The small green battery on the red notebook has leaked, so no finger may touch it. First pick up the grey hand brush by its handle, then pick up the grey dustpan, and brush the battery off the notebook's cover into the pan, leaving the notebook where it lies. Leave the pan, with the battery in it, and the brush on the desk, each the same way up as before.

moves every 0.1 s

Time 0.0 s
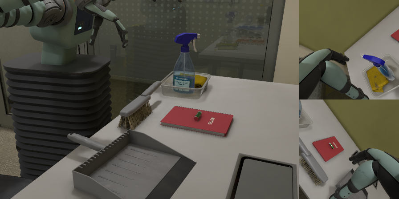C520 R468535467500600500598500479081t513490603i518589604m503590605e377514456 L516510561500600500402500521081t513510603i518411604m503410605e501472640

R499498501 L499499501m500501500
R499499499501502500500t500506501i500494501m500494500 L499500499t500494501i500506501m500506500
R498501496501505500500t500511501i500489501m500488500 L498503496499501502500t500489501i500511501m500512500
R497504491503511499500t500511501i500488501m500488500 L497509490497501504500t500489501i500512501m500512500
R497506484505518498500t500512500i500489500m500488500 L496514483496502506500t500488500i500511500m500512500
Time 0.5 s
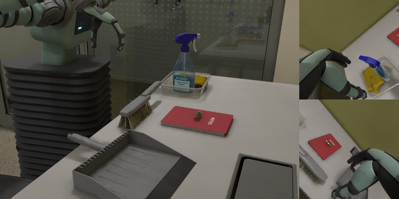C520 R468537464501600504594501467065t513500605i518577606m503578605e376514457 L515513557496600498403496522065t513500605i518423606m503422605e502474638

R497508479507523497500t500511500i500489500m500488500 L494520475496502508500t500489500i500511500m500512500
R496510476507526496500t500501500i500501500m500499500 L493525469495502511500t500499500i500500499m500501500
R495511474507528495500t500513499i500492499m500495499 L492527466494503512500t500487500i500507500m500505500
R495511475506528494500t500503500i500498500m500497500 L493528466494503511500t500498500i500502500
R495510476505528494500t500504500m500495500 L493529466494502512500t500497500i500505500m500505500
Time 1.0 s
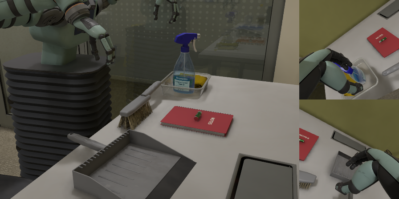C520 R466544450515598514566501425044t513512604i518568605m503569605e371516458 L511528538475596490406478528045t513489605i518431605m504431605e505486626

R494511476505528493500t500507500i500495500 L492529466494501512500t500494499i500505499
R494511475505529492500t501522496i500485498m500494499 L492528465494501512500t501478496i500515498m500507499
R495511476504528492500t500505500i500496500m500498500 L492528465494501512500t500495500i500504500m500502500e498536472
R495511476502528492500t500494500i500503500m500500501 L493530466495501511500t500505501i500497501m500499500
R495511476501529491500m500502501 L494530468495500511500t499512501i500492501m500497500
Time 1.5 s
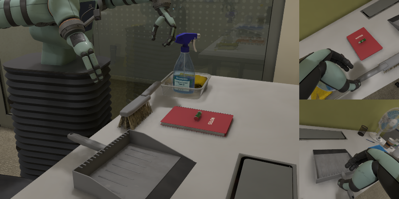C520 R465551436536593508518501402035t513518604i518564605m503566606e369518459 L506544518453587483414460532035t513483605i518437605m504434605e505503610

R495511477501529491500m500501500 L493531471496500510500
R495512478500528491500 L494532475497500508500t500503500
R495515477499528491500 L495533481497499506500
R495521477498528491500 L496534485497499505500
R497528481497525493500 L498533490498500504500
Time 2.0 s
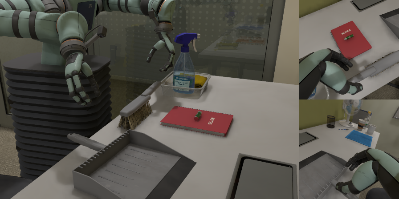C520 R463561421549586484466502406041t513512604i518566605m503566605e374516457 L503563506441578479421449534042t513488605i518433605m504433605e499518599

R497535486497520494500e521504492 L498532494
R497535491498512496500e513522496 L499529498e494510495
R498532497499506498500e506533500 L499523500e494514496
R499524501e503531502 L499516502500499500500e495515497
R500514502e502521502 L498510502
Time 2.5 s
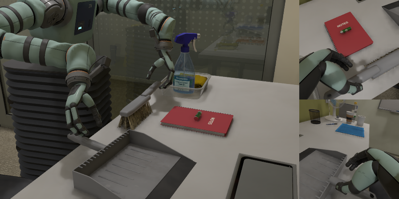C520 R462578417549583473451501413041t513512604i518566605m503566605e379527456 L503577505440577478421448534042t513488605i518433605m504433605e496526596

R499506502e501513502 L499504502
R499501502
hold
hold
hold
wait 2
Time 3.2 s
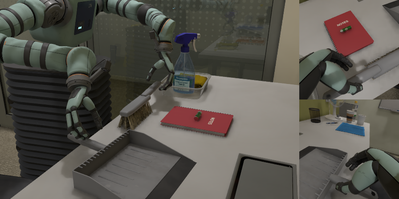C520 R462580418549583473451501413041t513512604i518566605m503566605e379530457 L503578505440577478421448534042t513488605i518433605m504433605e495527596

R498496501 L498497502
R498495501 L498496503
hold
hold
L497502502t500499500i500501500m500501500
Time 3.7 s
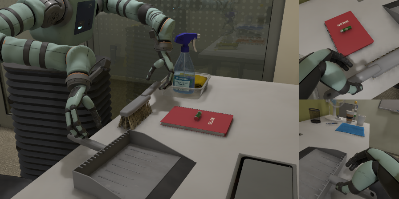C520 R462579418549583473451501413041t513512604i518566605m503566605e379530457 L503577505440577478421449534042t513488605i518433605m504433605e496527597

L495506503
L492512505
R499498502 L488517506
L487520507
L487520507
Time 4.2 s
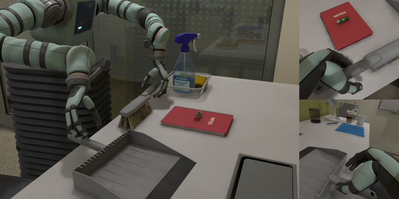C520 R462579418549583473451501413041t513512604i518566605m503566605e379530457 L498587507440577478421449534040t513487605i518434605m504434605e496532599

L489516505
L492512505
L495506504
L497503502
hold
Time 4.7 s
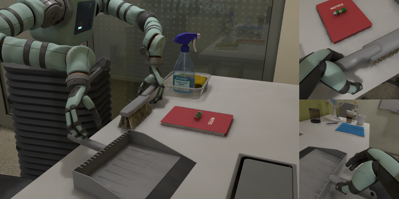C520 R462579418549583473451501413041t513512604i518566605m503566605e379530457 L495592509440577478421449534040t513487605i518434605m504434605e496536601

hold
L499498502
hold
Lt500497500i500503500m500502500
R499499501e501507501 Lt500495500i500505500m500505500
R499501501e501511502 Lt500495500i500505500
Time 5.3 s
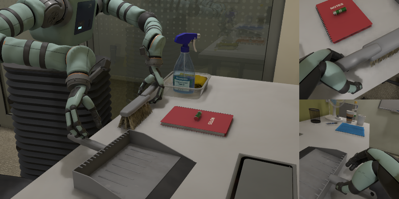C520 R462579418549583473451501413041t513512604i518566605m503566605e379531457 L495592509440577478421449534036t513485605i518436605m504436605e496536601

R499505501e502512502 Lt500495500i500505500m500504500
R499508501e501517504 L499498501t500495500i500505500m500504500
R500510501e501522506 Lt500495500i500505500m500504500
R500512501e501526508 Lt500495500i500505500m500504500
R499514502e502527509 Lt500495500i500505500m500504500
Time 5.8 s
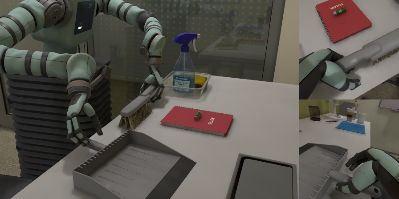C520 R462585418549583474451501413041t513512604i518566605m503566605e379541460 L495592509440577478421449534022t513478605i518444605m504442605e496536601

R499514502e502526510 Lt500495500i500505500m500504500
R499512501e502521509 Lt500495500i500505500m500504500
R500510501e503516507 Lt500495500i500506500m500504500
R499509502e503514506 Lt500495500i500506500m500504500
R499507502e502513506 Lt500495500i500506500m500504501
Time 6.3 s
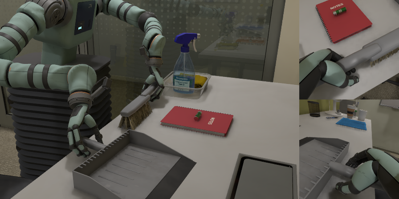C520 R462593418549583474451501413041t513512604i518566605m503566605e379552464 L495592509440577478421449534009t513471605i518452606m504448605e496536601

R500505501e503512506 Lt500494500i500506500m500505501
R500503501e503511506 Lt500500499i500501500m500505500
R499501501e502510506 Li500501498m500506499
R499500501e502509505 Lt500497499i499506498
Re502506503 Lt502481494i498518494m500504498
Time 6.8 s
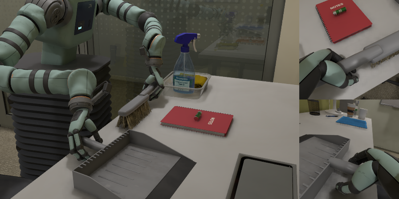C520 R462595418549583474451502413041t513512604i518566605m503566605e379558468 L495592509440577478421448534004t513470604i518453606m504455605e496536601

R499498501500500500500 Lt504468485i498523490m500508495
R499498501 Lt506462476i498529484m501511493
Lt505469480i498531482m501509494
Rt500503500i500497500m500497500 Lt504474484m501505497
Rt500505500i500495500m500495500e503504501 L499496501i497529483
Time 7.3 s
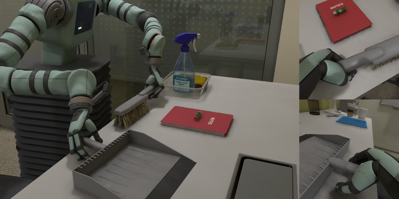C520 R462595418549583474451502413041t513513604i518566605m503566605e379558468 L495592509440577478421448534000t513458600i518456606m503463601e496536601

R500498501t500505500m500495500e503507504 L499494502499500500500
R500499501t500504500i500495500m500495500e504509505 L500490502498500501500
Rt500504500i500495500m500495500e503509505 L500487502497500501500
Ri500495500m500495500e504509505 L499485502497500501500
Rt500504500i500495500m500495500e504508505 L500482503497500501500
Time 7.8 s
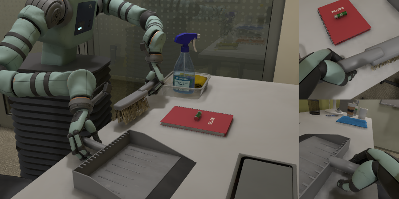C520 R462596418549583474451502413027t513519604i518558605m504558605e380562471 L495588509440576477422449535000t512458600i518456606m503462601e498534603

Rt500504500i500495500m500495500e504508505 L499482503497500501500
R500499501t500504500i500495500m500495500 L499483502497500501500
Rt500504500i500495500m500495500e504505503 L500484502497500501500
Rt500504500i500495500m500495500 L499486502497500502500
Rt500504500i500495500m500495500 L499489502
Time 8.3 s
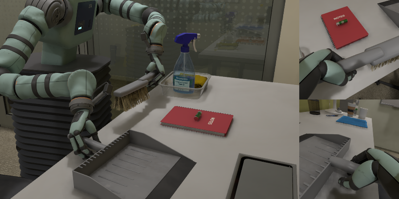C520 R463596418549583474451502413014t513524604i518551605m504551605e381565473 L495580509438574473423449537000t512458600i518456606m503462601e500531605

Rt500504500i500495500m500495500 L500493502
Rt500504500i500495500m500495500 L499496502t505476485
Rt500505500i500494500m500495500 L499497502498500500500
Rt500505500i500495500m500495500
Rt500501500i500497499m500499500
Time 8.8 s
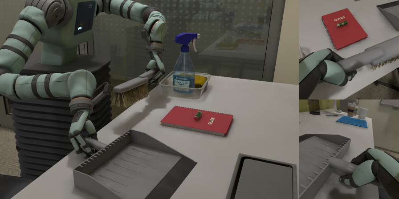C520 R463596418549583474451502413004t513528605i518547607m504543606e381565473 L495578510438573472423449538000t512459600i518456606m503462601e501531606

Rt501516494i499487494m500496497
Rt504530485i498477488m501492494
Rt506540476i497473483m501489493
Rt505532480 Lt505476486i497529482
hold
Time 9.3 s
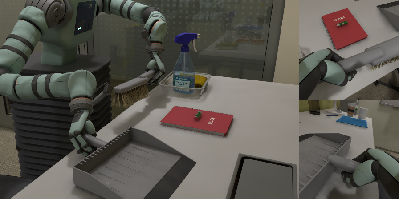C520 R463596418549583474451502413000t511538601i517538603m504539602e381565473 L495578510438573472423449538000t512459600i518456605m503462601e501531606

Rt507527483i498480487 L502497501499497500500
Rt507522488i498484491m501494497 L505497502499493500500
Rt506516493i499489494m501496498 L509497502499488500500
Rt505509497i499492496m501498500 L514496502499482500500
R499496501i499490496 L517496502498478500500
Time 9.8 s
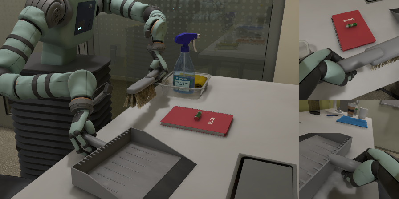C520 R463596418549583474451502413000t511537602i517540604m504539603e381565473 L500578510444573461417449523000t512459601i518457605m503462601e502529607

R499494501i499489495 L519496502499476499500
R499491502499500499500t504512496 L520496501499475500500
R499488502499500498500 L520496500499474500500
R498486502499500497500 L520497500500474500500i497529482
R498485501498500497500t504516493i498486493m500496498 L519497500499474500500
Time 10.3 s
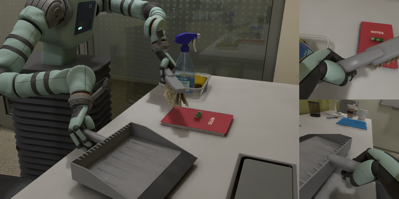C520 R462592418551582473451502413000t512536603i518540605m504539603e381565473 L512577509468573440416449482000t512459601i518457605m503462601e501526605

R498485501t505520490i497483491m500495497 L519496500499475499500e493491485
R499485502499500498500t505523487i497481489m500494496 L519496500500476499500t505477487e491491482
R499487502499500497500t506525485i497478487m501493495 L514496498499479499500e489504484
R499489502t507527483i497476485m501492495 L510496497499484499500e483538486
R499490501499500498500t507527483i497475484 L511496500499486499500e476551486
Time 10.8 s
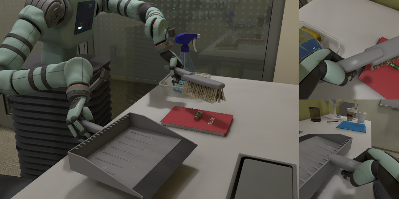C520 R462586418553580472451502413000t512538601i518540604m503538602e380564473 L522576506495573432430449450000t512459601i518457605m503462601e496529598

R499492501 L510499504499488499500i497530481e479536488
R499493502499500499500t507527483 L505499503499492499500e484518490
Rm500492495 L501499502e492509493
R499497501499500499500
L499498502
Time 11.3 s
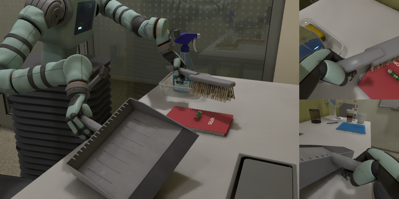C520 R462584418554579472451502413000t512539601i517538604m504538603e380564473 L525576507503573432437449442000t512459601i518457605m503462601e489540594

Rt508527483m500491495
R499497502499500499500
R500496503498498500500 L499497502500500499500
R500496504497496501500t508528482
R501495505494492502500
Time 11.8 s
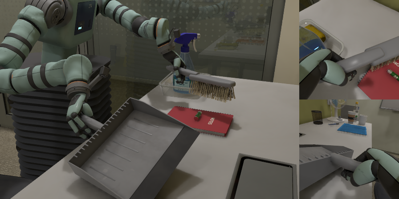C520 R462584419554579471454499411000t512539601i517537604m504538603e379563472 L525576507504574433436450442000t512459601i518457605m503462601e489540594

R501494506492489502500
R502494507491488502500e487485495
R502495508490487503500
R502496508490486503500 Lt505478488
R502497508490485502500
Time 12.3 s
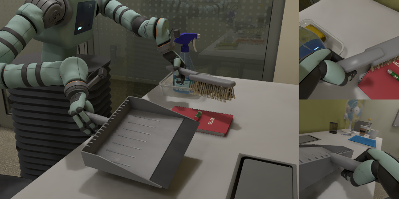C520 R464583422555578471476482405000t512539601i517537604m504538603e372556471 L525576507504574433436450442000t512459601i518457605m503462601e489540594

R502497508490485501500
R501497508490486500500
R501497508490488500500
R501497507492489499500e493490499
R501497505495492499500t509528482
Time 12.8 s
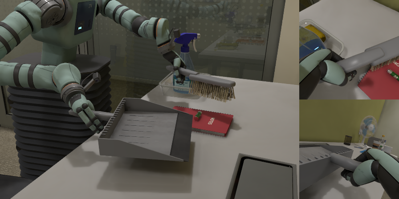C520 R466583426560575472501464407000t512539601i517537603m504538603e365550470 L525576507504574433436450442000t512459601i518457605m503462601e489540594

R500497503497496499500i497477484 Li497531480
R499497502498498499500
hold
hold
R500498503500498499500 L499498501
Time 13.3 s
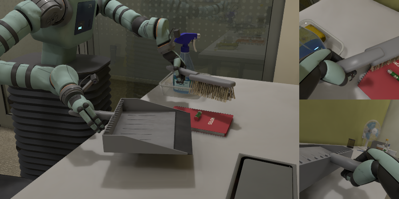C520 R466583426562574472505461408000t512539601i517537603m504538603e364549471 L525576507504574433436450442000t512459601i518457605m503462601e489540594

R502498506500495500500 L499499501
R504498511499489501500 L499500501500500501500e501494497
R506498515499484501500 L499500501e502492496
R507499518499480501500 L500501501500500502500e500493495
R508501520500478500500 L499502500501500503500t505479489i497531479e498492493
